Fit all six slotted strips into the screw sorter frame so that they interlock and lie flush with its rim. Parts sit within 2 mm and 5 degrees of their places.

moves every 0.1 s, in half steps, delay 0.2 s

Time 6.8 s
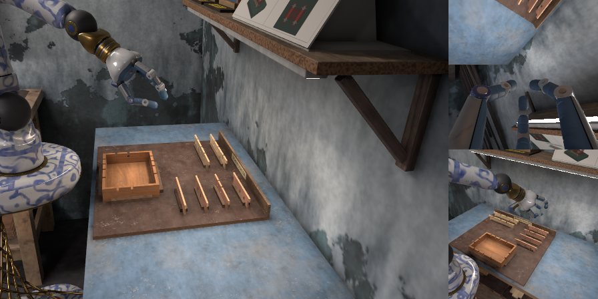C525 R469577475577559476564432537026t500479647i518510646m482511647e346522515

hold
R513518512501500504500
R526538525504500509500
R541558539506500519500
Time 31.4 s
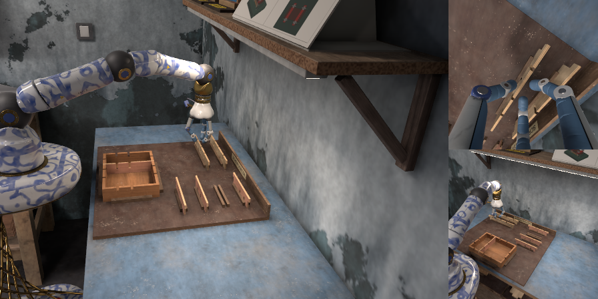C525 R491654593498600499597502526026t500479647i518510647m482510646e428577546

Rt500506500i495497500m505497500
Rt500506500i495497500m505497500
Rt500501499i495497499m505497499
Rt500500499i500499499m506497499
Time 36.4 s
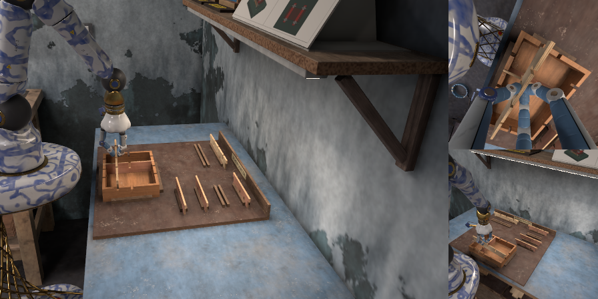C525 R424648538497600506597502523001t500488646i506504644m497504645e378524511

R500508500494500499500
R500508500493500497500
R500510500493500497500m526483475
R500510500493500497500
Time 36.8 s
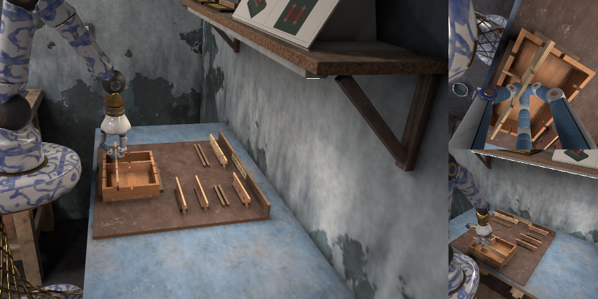C525 R424649538498600504597501523000t500488646i507504644m497504645e380524512

R500512500493500497500
R498512500493500497500
R498510500494500499500m526482475
R498506500
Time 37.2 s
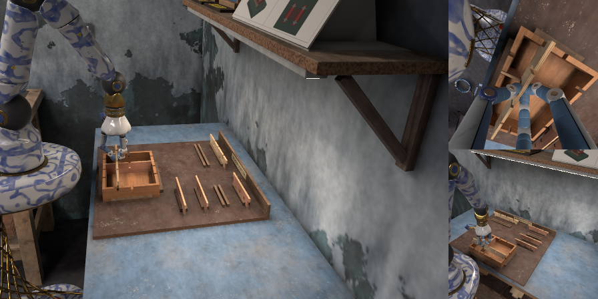C525 R424651538500600499597501522000t500489646i507504644m497505645e382525513

hold
R500502498
hold
hold
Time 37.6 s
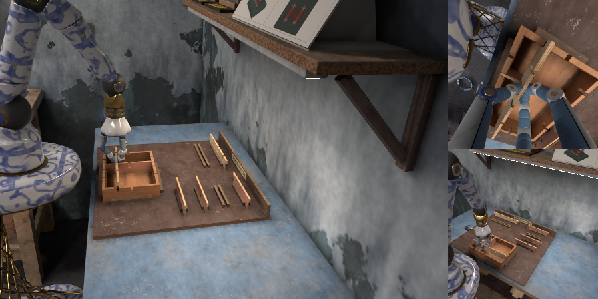C525 R424653538500600496597501522000t500489646i507504644m497505645e383525514

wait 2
R500500498499500496500
R498502498501502494500
R498506498
R500508500500500498500t500519489i479488484m521486482
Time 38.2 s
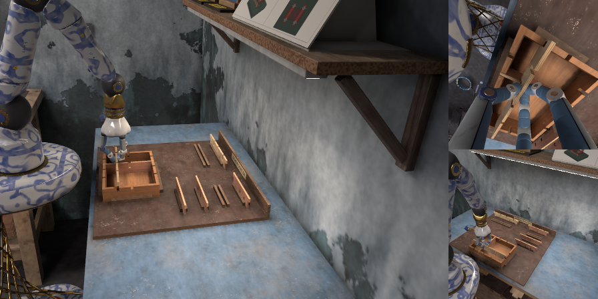C525 R424653538501600496597499522000t500489646i507504644m497504645e383525514

Rt500507497i492495496m508495495
Rt500499500i501500500m499500500
Rt500499500i501500500m499500500
Rt500498499i501500499m499500499
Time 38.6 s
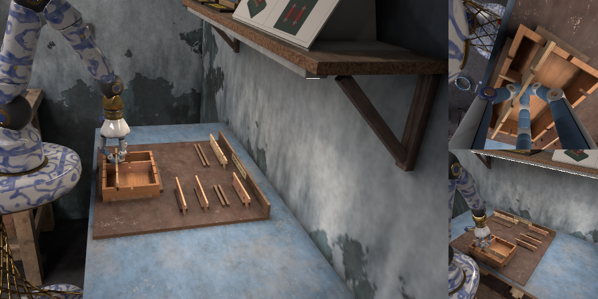C525 R424654538503600496598498522001t500488646i507505645m496505645e383525515

Rt500498499i501500499m499500499
Rt500494500i505502500m494502500
Rt500491501i507503501m489504501
Rt500494501i508504502m488504501
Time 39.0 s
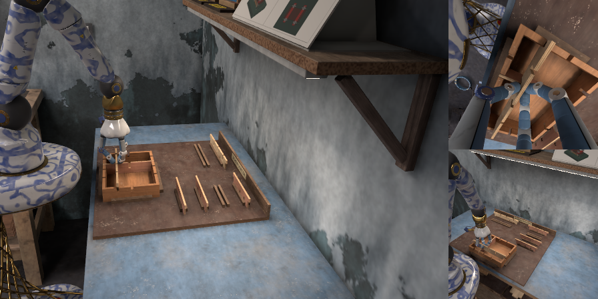C525 R424654538503600496598498522007t500485645i509506645m494507645e383525515

Rt500495501
hold
Rt500497501
hold
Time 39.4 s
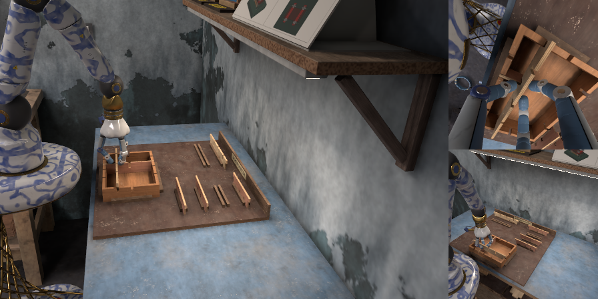C525 R424654538503600496598498522024t500479646i517510646m483511646e383525515

Ri501500500
Rt500497501
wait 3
R500482500
R500464498t500498501
R499454494t500502500
R499458486501498504500
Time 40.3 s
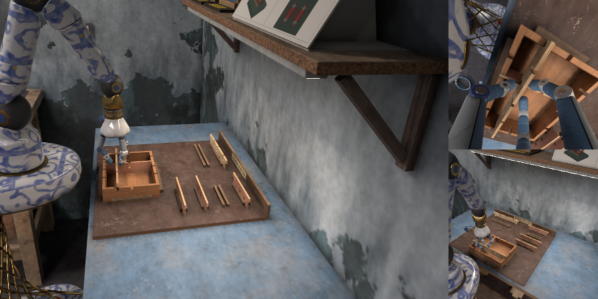C525 R424652538503600496598498522028t500476647i518510646m482511646e381525515

R500474471502496508500t500503499
R499492457502494512500
R501502455502494512500
R501508463502496508500
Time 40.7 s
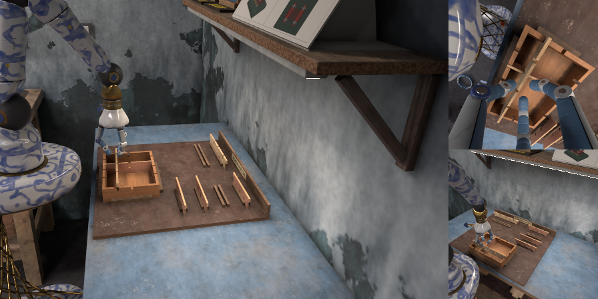C525 R424644535501600497597500523027t500478647i518510646m482511646e373523513

R500512480
R499518494498500502500
R500520500
R500522500500500500500
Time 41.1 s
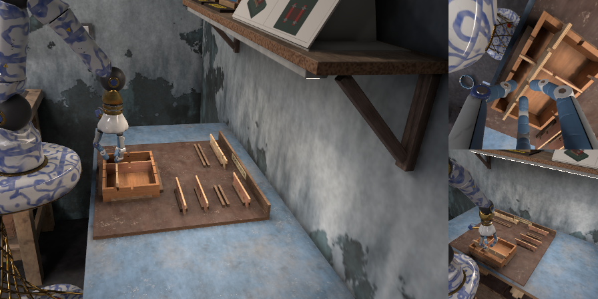C525 R423646527495600498596505526026t500479646i518510646m482511646e375523511

R498520500
R500520500
R500522500
R500520498
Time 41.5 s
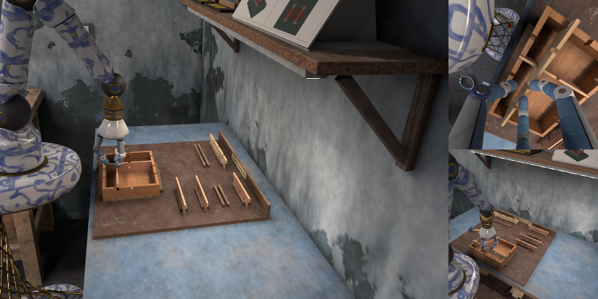C525 R423650527494600498596506526026t500479646i518510646m482511646e380524511

R498512498m500500501
Ri501501502
hold
Ri502501502
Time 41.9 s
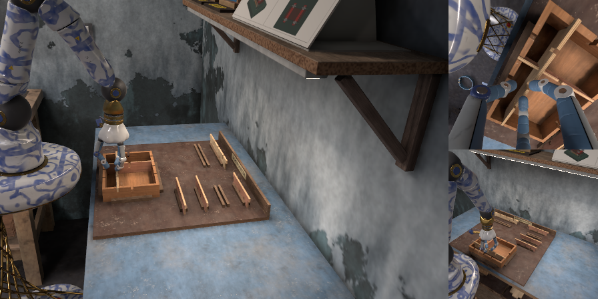C525 R423653528494600498596506526025t500479646i517510645m482511646e383525511

R500508500
Rm500499500
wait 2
R498486500i503503503m500500501
R497470505
R493470524i501501500
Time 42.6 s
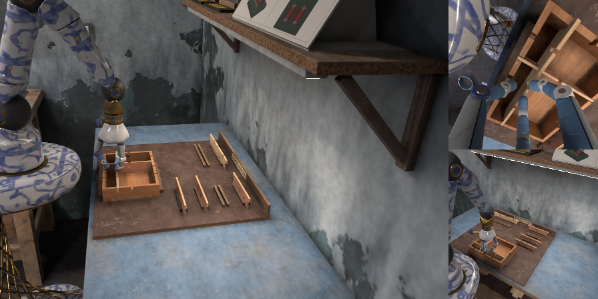C525 R424653528495600498596505526025t500479646i517509646m482510646e383525511

R488484541i499499499
R488496549m500500499
R487500548i499499499
R490508533
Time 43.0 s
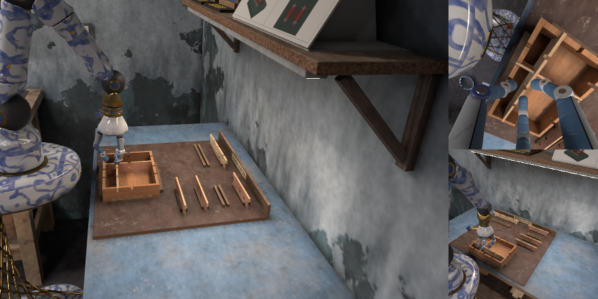C525 R422648531495600498596506526027t500479646i520512648m482510647e378524512

R495516515e522506498
R499520504
R500520500
R498522500
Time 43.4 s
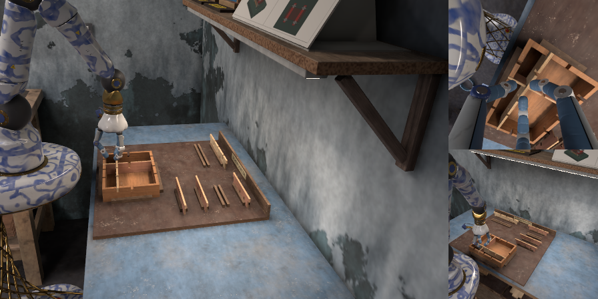C525 R420649539494600498596506526026t500479646i518511647m482510646e381525514

R500522500
hold
Rm500501501
hold
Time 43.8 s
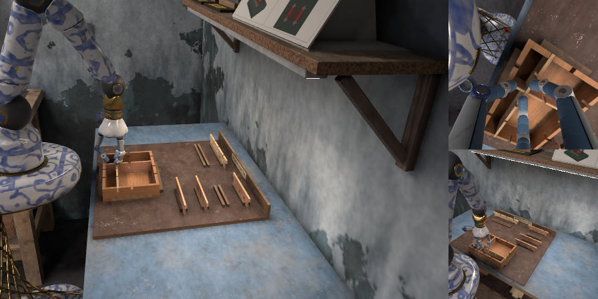C525 R420654540495600498596506526025t500479646i518509646m482509646e385526514

Ri500502502m500502502
Ri500503502
Rm499503502
R498510498m499503502
hold
R498506500i500504502
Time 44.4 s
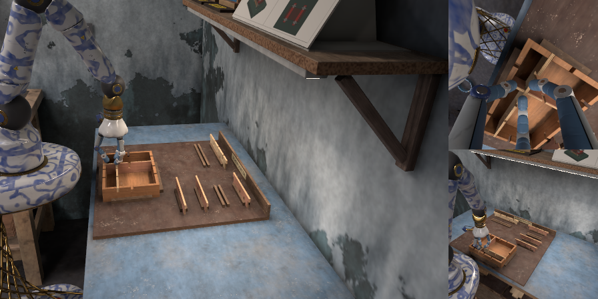C525 R420654540495600498596505526025t500479646i518509646m482509646e384526514

R500482500
R509458502498496502500m498503502
R540450516500478502500i500499500m499500500
R573462530504454499500i500498499m500499499
R594480538506432499500
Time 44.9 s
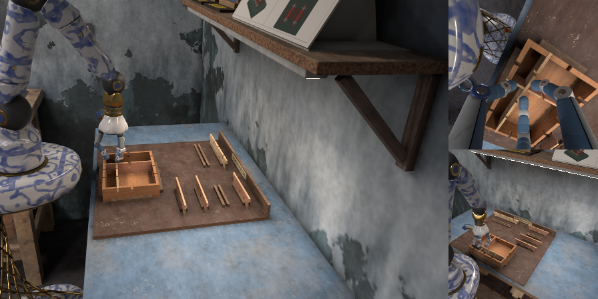C525 R420651540495600498596506527027t500479646i518513648m481512648e381525513

R596494540505418497500m501499499
R590500539505412495500
R585502536505408495500
R578502533505408495500
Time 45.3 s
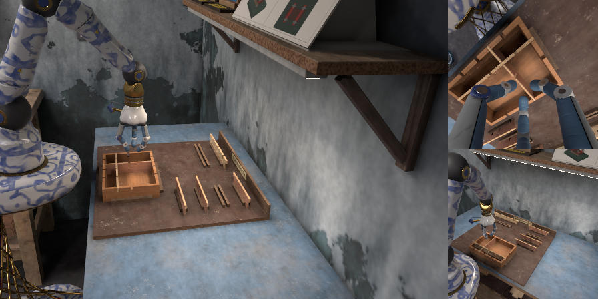C525 R438644547496600499574504567026t500479646i518511647m481511647e392529512

R576502531505408493500e562542483
R574500532503408493500
R572500530503410493500
R572502530503410493500
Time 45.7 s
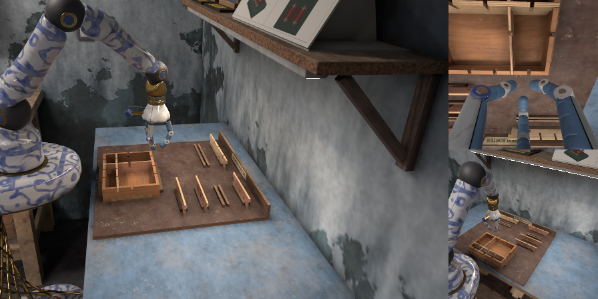C525 R454644553498600500524501597026t500479646i518511647m482511647e406537510

R571502528500408492500
R572500530500408492500
R574500532500408492500
R576502533498408492500
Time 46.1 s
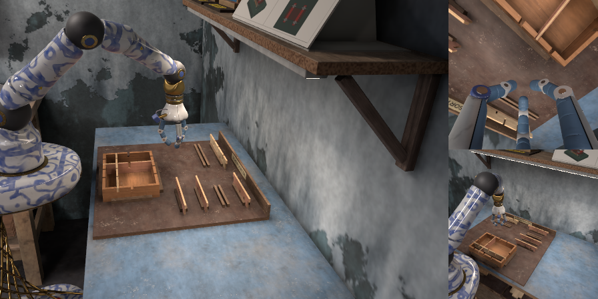C525 R470644560502600501458500591026t500479646i518511647m482511647e418547509

R581502535498408490500
R586500540496410491500
R592502540496412491500
R594508542496420491500
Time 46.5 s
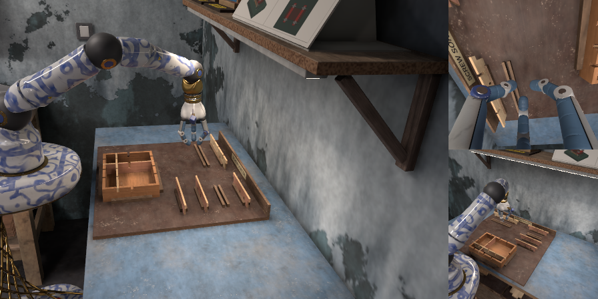C525 R488644567506600502407505536026t500479646i518511647m482511647e428561512

R585516538496436493500
R557530527499462494500
R528540515
R511526506499498496500
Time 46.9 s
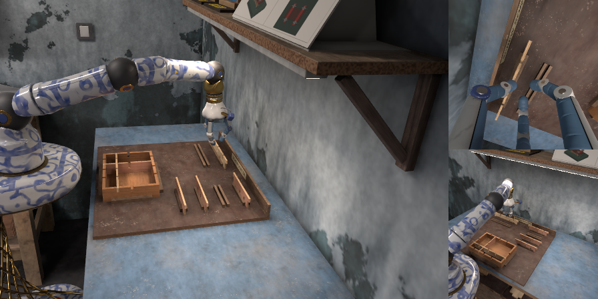C525 R508646575508600503402508480026t500479646i518511647m482511647e436581527

R503508504
R500500502
hold
hold
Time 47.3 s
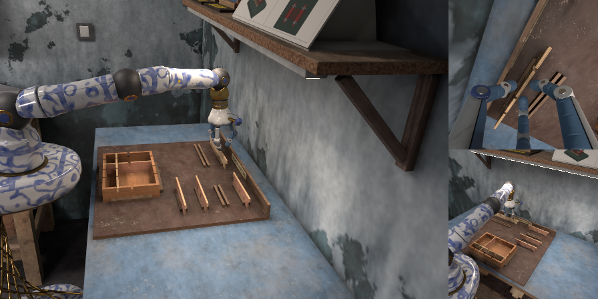C525 R511651577509600503404510474026t500479646i518511647m482511647e436587532

hold
R493512497
R489526496t500502500i497498500m502498500
R491530498t500504500i495497500m504497500
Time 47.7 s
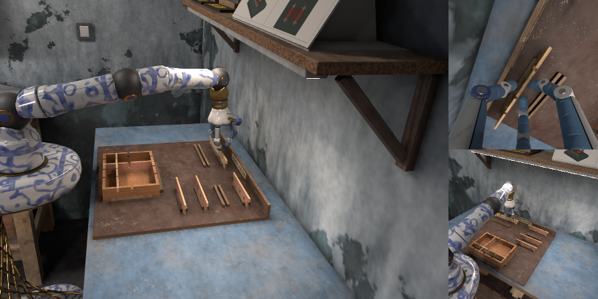C525 R511651577510599503404510474026t500479646i518511647m482511647e436587532

R498528500t500504500
R500518500t500504500i495497500m504498500
R500506500t500504500i495497500m504498500
Rt500504500i495497500m504498500
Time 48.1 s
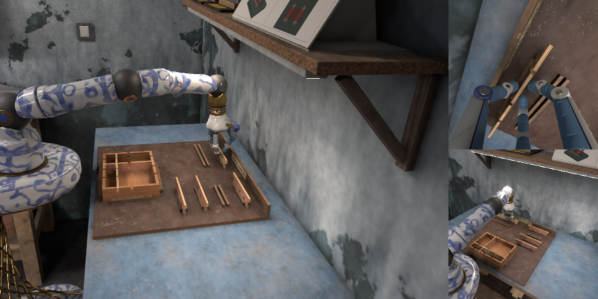C525 R510658576510599503404510474018t500483646i514508647m485508647e437587529

Rt500504500i495497499m504498500
Rt500504500i495496499m505497500
Rt500499500i499499499m505497500
Rm505497500
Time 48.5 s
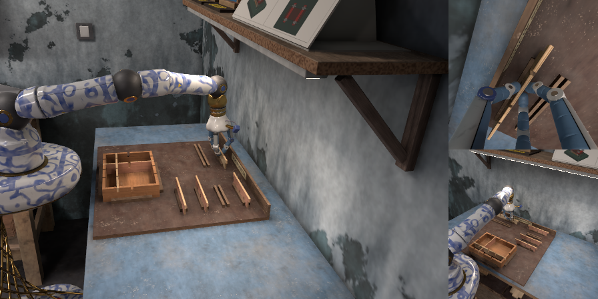C525 R510658576510599503404510474009t500486647i509506647m489507647e437587529

Rm505496499
Rt500507497i493495496m507495495
Rt500518491i481489487m518489486
Rt500526485i472483477m527484476
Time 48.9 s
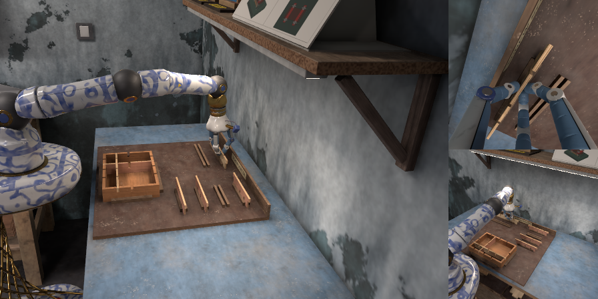C525 R510658576510599503404510474006t500484647i509505646m494504647e437587529

Rt500527483i471483474m528483473
R500496500
R500480500t500525484
R500456500m528482474
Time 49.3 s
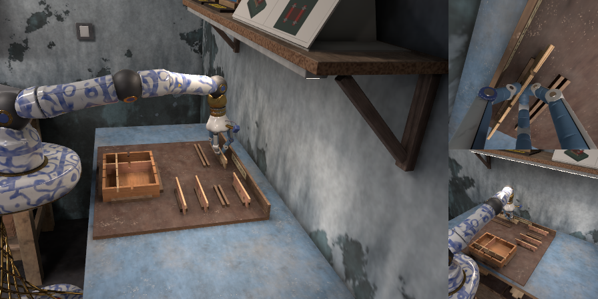C525 R510658576510599503404510474001t500488646i505504645m495504646e437587529

R500430500i472482475
R491418496500504500500
R464428483502526502500e488434451
R434450467505552505500
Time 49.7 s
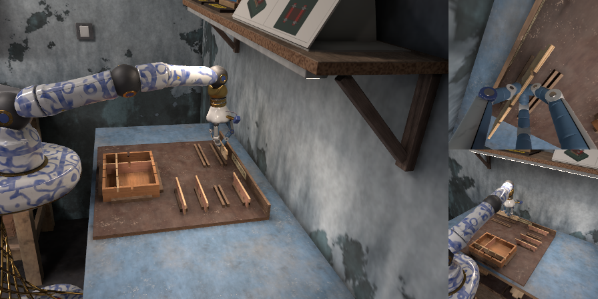C525 R510647576510599503404511475000t500488646i505504645m495504646e436584530

R422474459507570507500
R421492461508582509500
R425500464508586511500
R432500465508588511500
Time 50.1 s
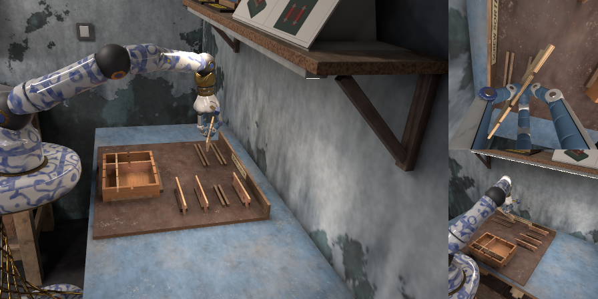C525 R496638570509599504401509514000t500488646i505504645m495504646e432567516

R436500468506588511500
R437500470506590511500
R441500471506588511500
R443498471504588511500
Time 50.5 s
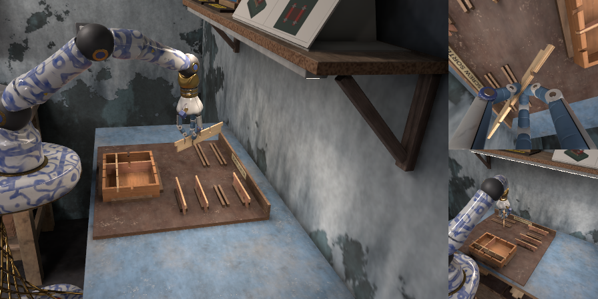C525 R482639563506600505429501571000t500488646i505504645m495504646e423553508

R443498471502588512500
R441500473502586512500e456462495
R443500473502586512500
R443498471502588512500
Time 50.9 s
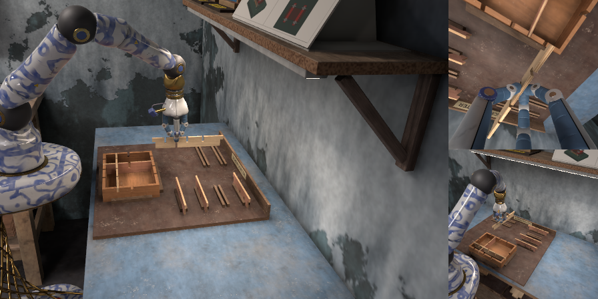C525 R471638558503600506479495598000t500488646i505504645m495504646e413543507

R439498470500588512500
R437498470500586510500
R434498469500586510500
R430498465498586513500
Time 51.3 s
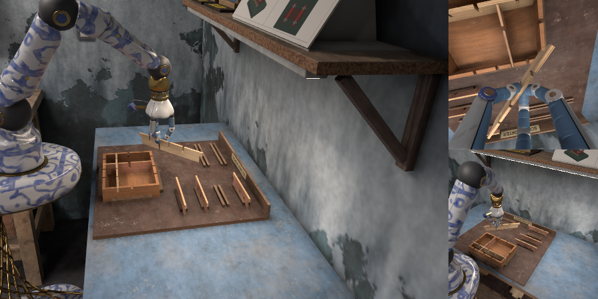C525 R456639551499600507550494587000t500488646i505504645m495504646e402534507

R425500462498580513500
R423502463498572511500
R441510471498548509500
R468518484499522504500
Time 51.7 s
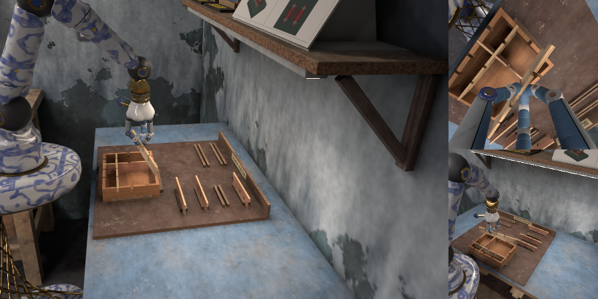C525 R441639544497600508591499542000t500488646i505504645m495504646e388527509

R488516492
hold
hold
hold
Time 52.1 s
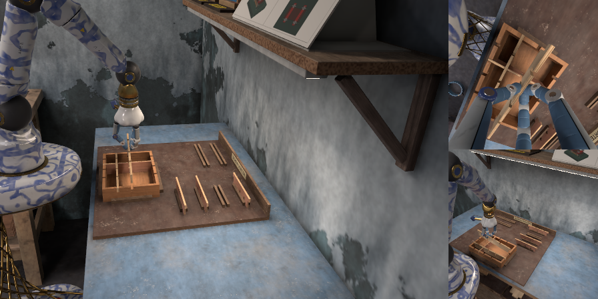C525 R434642541496600508596502526000t500488646i505504645m495504646e382525510

hold
hold
hold
R502504500498500500500
R502510502
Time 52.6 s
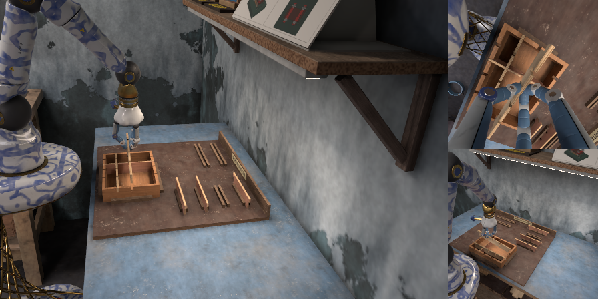C525 R434642541496600508596502527000t500488646i505504645m495504646e382525510

R500516502
R498520500
R498520500
R500518502
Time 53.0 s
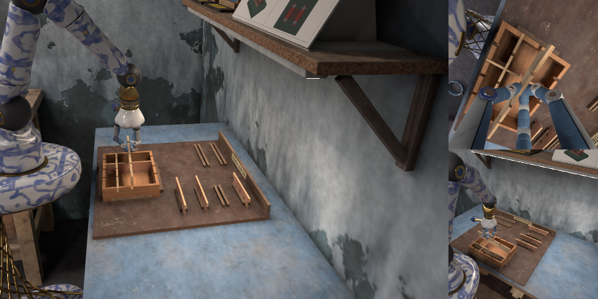C525 R434644541496600507596502527000t500488646i505504645m495504646e384526510

R500512498498500500500
R501508496
R502506498496500499500
R500508500493500497500
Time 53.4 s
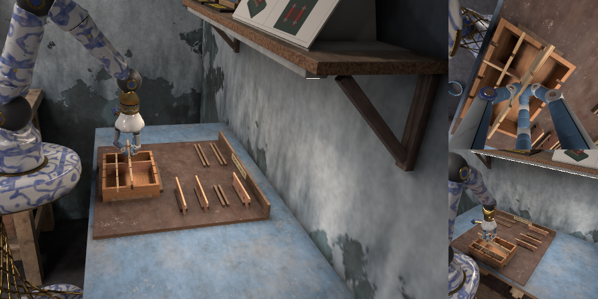C525 R434647541495600507596503527000t500488646i505504645m495504646e387527510

R500510502493500497500
R498510502493500497500
R498510500493500497500
R498512500494500499500
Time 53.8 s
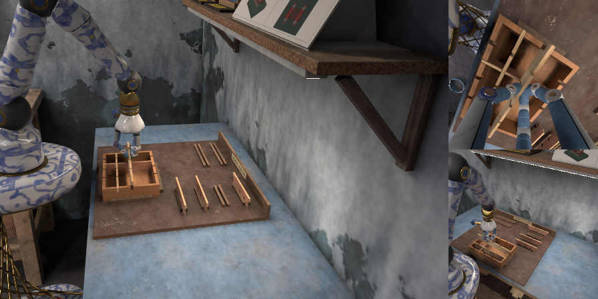C525 R434649541497600503596502527000t500489646i505504645m495504646e389528511

R498512500494500499500
R498512500493500497500
hold
hold
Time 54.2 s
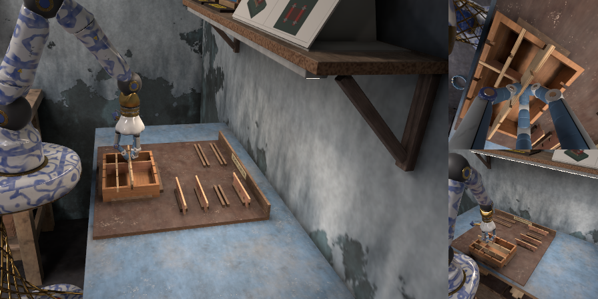C525 R434652541498600498596503526000t500489645i505505645m495505646e390528513

hold
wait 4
R498502498500500498500
R498502498499500494500
R498508498
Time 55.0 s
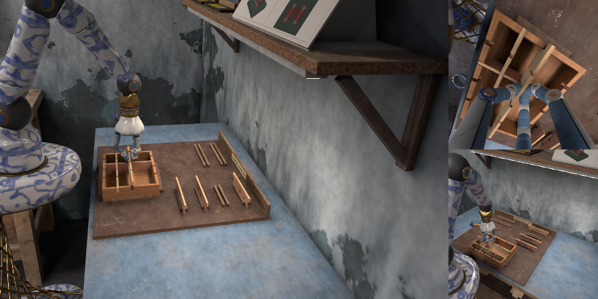C525 R434652541499600497596502526000t500489645i505505645m495505646e391528514

R498514498t500518489i478486482m522486481
R500512498t500506497i492495495m508495495
Rt500499500i501500500m499500500
Rt500499500i501500500m499500500
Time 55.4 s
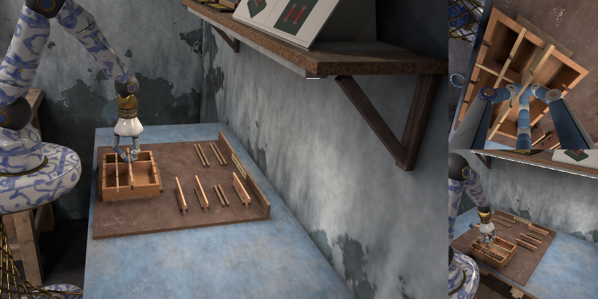C525 R434654542501600497596500526001t500489645i505505645m495505646e391528515

R500504498t500498500i501500500m498500500
Rt500497500i501500499m499500499
Rt500493501i506502500m494502500
Rt500488501i509504500m490504500
Rt500486502i510504501m489504501
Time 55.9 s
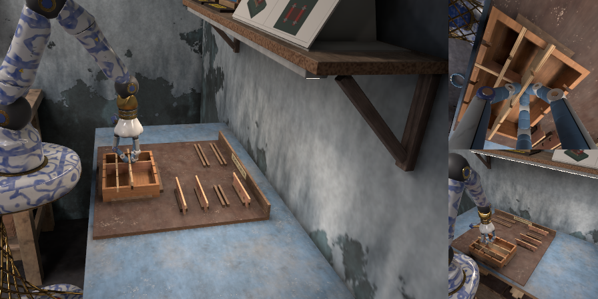C525 R434654541501600497596500526006t500487645i508507646m493507646e391529515

Rt500487503
Rt500489503
Rm499500500
Rt500491503
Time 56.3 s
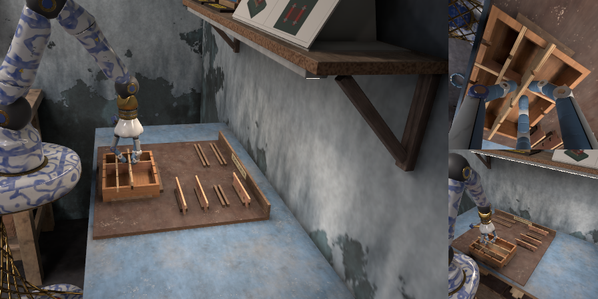C525 R434654541501600497596500526025t500478645i517510646m483510647e391529515

hold
Rt500493503
hold
Rt500494503
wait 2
R498486500
R498466498t500494503
R501456494t500503500
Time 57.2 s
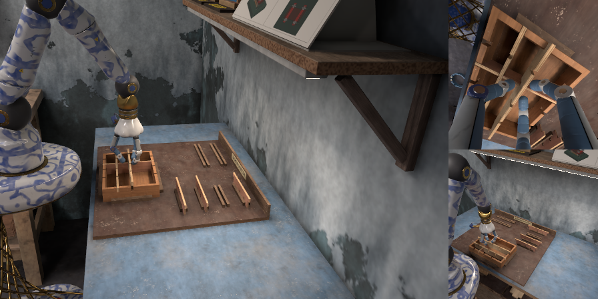C525 R434654541501600496596500526029t500476646i518511646m482511647e391529515

R501460485500500502500t500508498
R502476471501500506500t500508498
R501492457502500510500
R501502457502500510500
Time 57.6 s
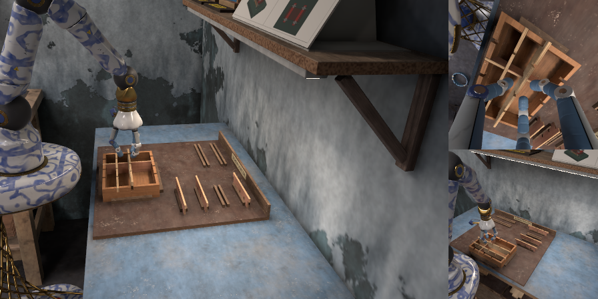C525 R434646540501600497596500526030t500474648i518511646m482511647e384526513

R501506463502500508500
R500512478t500501500
R498516490e516506491
R500520498
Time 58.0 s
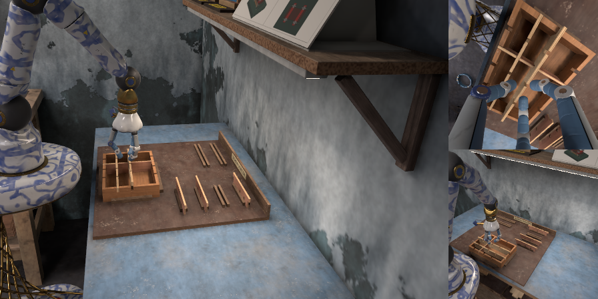C525 R434646531494600498596506526027t500478647i518511646m482511647e385526510

R500520500
R500520502
R500520500
R498522500
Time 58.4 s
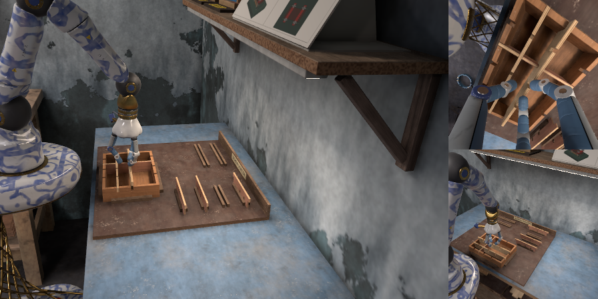C525 R434650530494600498596506527026t500479647i518511646m482511647e388527509

R498520500
R498516498i501500501
hold
hold
